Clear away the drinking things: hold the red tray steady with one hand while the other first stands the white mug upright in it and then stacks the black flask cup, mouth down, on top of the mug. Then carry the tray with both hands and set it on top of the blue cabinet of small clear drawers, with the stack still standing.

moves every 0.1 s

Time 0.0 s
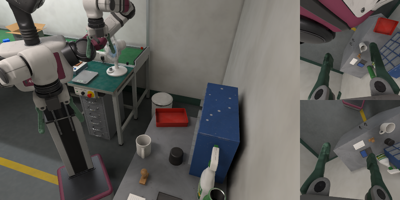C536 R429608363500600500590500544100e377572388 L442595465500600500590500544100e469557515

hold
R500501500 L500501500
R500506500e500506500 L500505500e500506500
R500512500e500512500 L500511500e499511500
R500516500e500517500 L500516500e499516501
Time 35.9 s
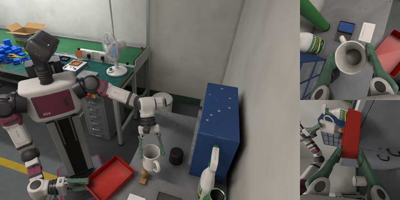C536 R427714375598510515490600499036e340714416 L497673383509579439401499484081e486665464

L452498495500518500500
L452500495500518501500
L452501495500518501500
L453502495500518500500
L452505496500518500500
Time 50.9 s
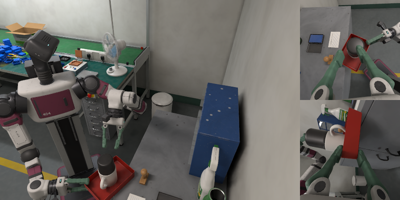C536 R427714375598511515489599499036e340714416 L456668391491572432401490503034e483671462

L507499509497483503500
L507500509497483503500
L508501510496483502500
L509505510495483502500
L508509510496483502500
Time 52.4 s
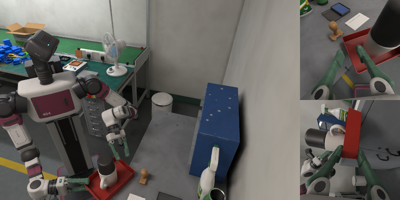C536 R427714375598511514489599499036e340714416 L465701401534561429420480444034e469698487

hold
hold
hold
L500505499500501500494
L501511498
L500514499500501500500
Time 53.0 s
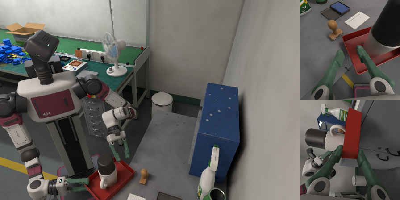C536 R427714375598511515489599499036e340714416 L465704401534561429419480445034e467700488

L499514500
L500514500
L500514501
L499513501
L499511500
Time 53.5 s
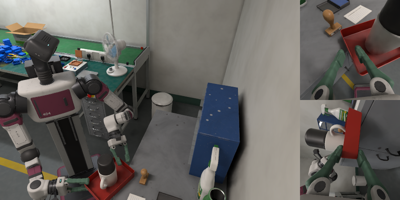C536 R427714375598511515489599499036e340714416 L466712401533561428419480445028e460705492

L499506500
hold
hold
L500499501500500500472
hold
hold
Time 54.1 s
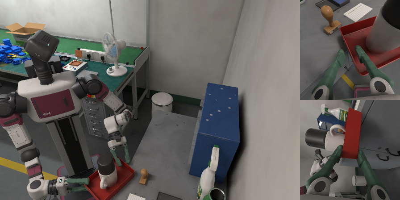C536 R427714375598511515489599499036e340714416 L465713401533561428419480445028e459706493

L499500500
hold
hold
hold
hold
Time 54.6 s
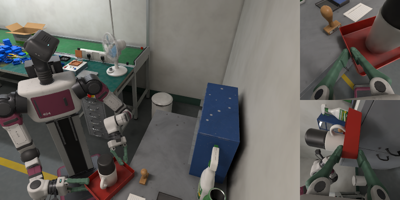C536 R427714375598511515489599499036e340714416 L465713400533561428419480445003e458706493

hold
hold
hold
hold
R499493500 L500493501
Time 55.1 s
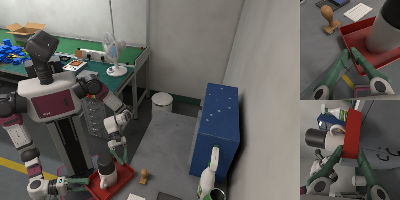C536 R427714375598511515489599499036e340714416 L465713401534561429419480445002e458706493

R499486500 L500486501
R501479500 L502480500
R503474499 L504475500499501500500
R506468499 L507470499
R509465499 L510466499
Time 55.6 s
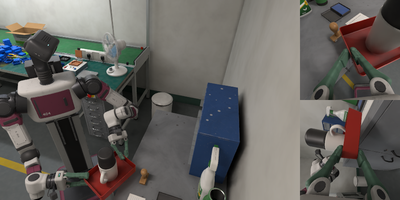C536 R429701375598511514489599498036e341713413 L468700400533561428419480445002e470697488

R510464499 L511465499
R510464499500500498500 L511465498500501500500
R510464499 L511465498
R511464499500500499500 L512466499
R512464499500501499500 L513466499
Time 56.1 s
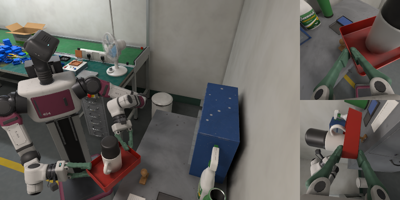C536 R436682374598511513489599499036e347708406 L475681399532562428418480446002e484675484

R512465499 L513466499499501499500
R513465500 L514466500
R514466500 L515466500
R515466500 L516467499
R516468500 L517468499
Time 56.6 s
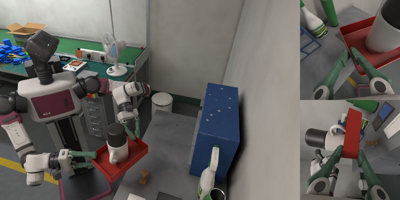C536 R444663374599511513489599499036e355698397 L483663398532562428418480447002e490657485

R518468501500501498500 L519469500499501500500
R519469501 L521470500
R521470501 L522471501
R522472502 L523472502500500499500
R524474502 L525475502500501499500
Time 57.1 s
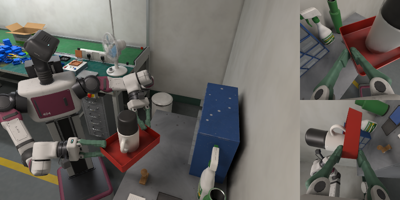C536 R457648374599511512489599499036e365685390 L496647399531562427417480448002e490647486

R526476502500501499500 L527477502
R528478503 L529479503
R529481504 L531481503
R531485504500501498500 L532485504499501499500
R532488505 L533489504
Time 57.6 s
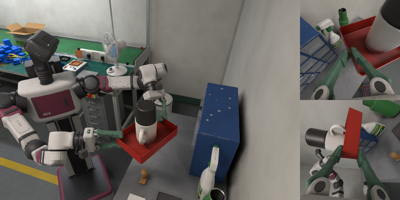C536 R473638376599511511489599499036e375670389 L513637400529561427416480449002e491643484

R533492505500501499500 L534493505
R532495505 L533496505
R529497505501501498500 L530498504
R524498504 L525498504500500499500
R515500502500501498500 L516501503
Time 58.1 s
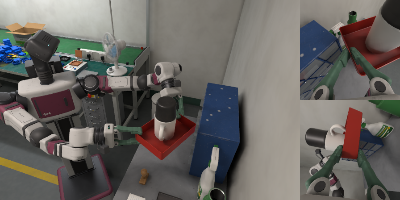C536 R490637379599511510489599499036e384655394 L530636402529562427416480450002e491642480

R507503501500501499500 L508504502499500500500
L503502501
hold
L499499501500500499500
hold
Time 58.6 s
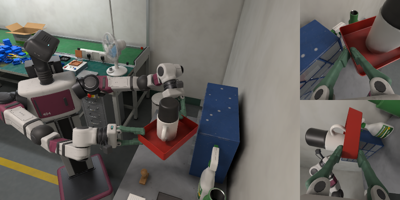C536 R491638379599511509489599499036e385653395 L531637402529561426416480450002e491642480

R498499499501500498510 L499499501
R498498499501501498506
R498497499
R498499499500500499500
hold
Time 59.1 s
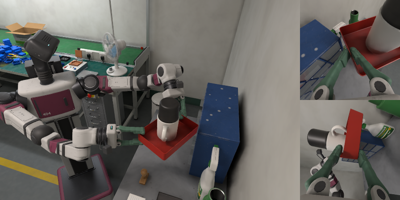C536 R491637379599510509490600499042e385653395 L532637402529561427416480450002e491642480

hold
L499498501
L503497503498499501500
L508497505497497501500
L514501508498495500500
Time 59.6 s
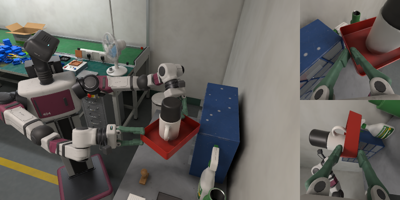C536 R491637379599509509491600499042e385653395 L534637403531561427417479448002e491642481

L519505511500493500500
L521504513500492500500
L522502514500492501500
L523501514500491502500
R499500500500500501510 L523501514500491501500
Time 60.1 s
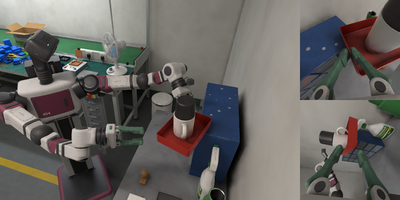C536 R491637379599509509491600499042e385653395 L546639411542560432426479436003e491641482

R492500500 L523501515500491501500
R483501499500500500500 L523501516500491501500
R472501497 L522501516500491501500
R466501496 L522501517500491501500
R470501496 L522501517501491500500
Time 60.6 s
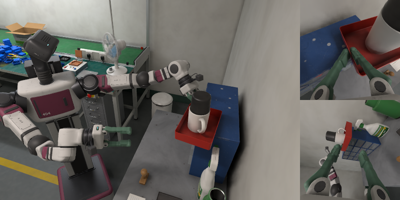C536 R477637377599509508491600499052e379666392 L558638419552561440438479425003e490638482

R479501498 L522501517500492500500
R490500500 L522500518500492500500
L523500518500491500500
L523500517499491500500
L521500516499491499500
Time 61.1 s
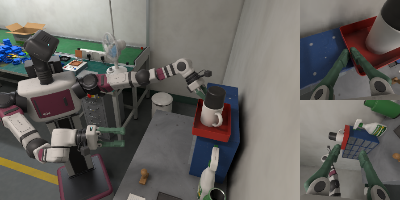C536 R474637377599510508490600499052e376670391 L570638429560562449450479416002e490633479

L519499515499492499500
L517499513499493499500
L513499510500494499500
L509499506500496499500
L505499503
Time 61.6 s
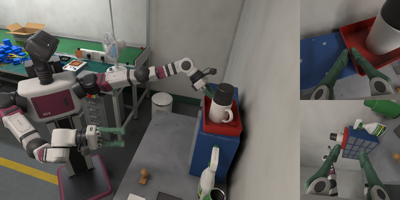C536 R474637377599510509490600499052e376670391 L577638435565562456459480411002e488627476

R500500500
hold
hold
L500499500499500499500
hold
L500499500499500499518
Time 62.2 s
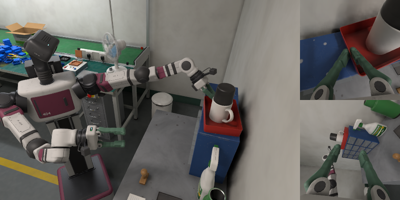C536 R474637377599510509490600499052e376670391 L577638435566562456459480411002e489627476

hold
hold
L500500500
hold
hold
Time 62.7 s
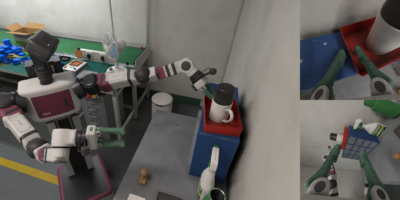C536 R474637377599510509490600499052e376670391 L577638435566561456459480411024e489628477

L497495500
L490489502
L481481504500500500538
L472472506
L466468507
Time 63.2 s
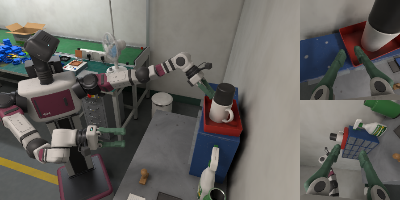C536 R474638377599510509490600499052e376670391 L570630436566561456459480411024e489630483

L464467506
L469472505
L478480504
L488489502
L495495501
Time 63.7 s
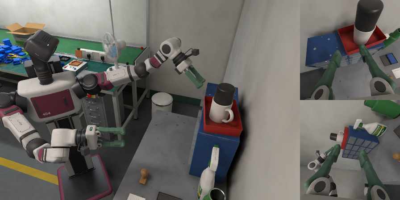C536 R473637377599510509490600499052e376670391 L556617439566561456459480411054e488628489

hold
L500500500
hold
hold
hold
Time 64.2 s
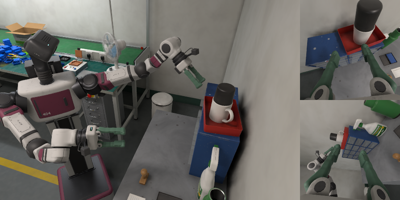C536 R474637377599510509490600499052e376670391 L556617439566561456459480411062e488627489

hold
hold
hold
hold
hold
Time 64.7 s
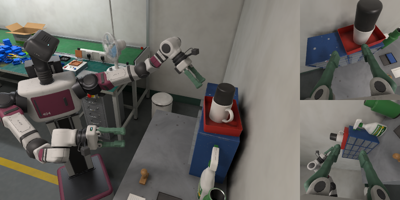C536 R474637377599510509490600499052e376670391 L556617439566561456459480411062e488627489

done
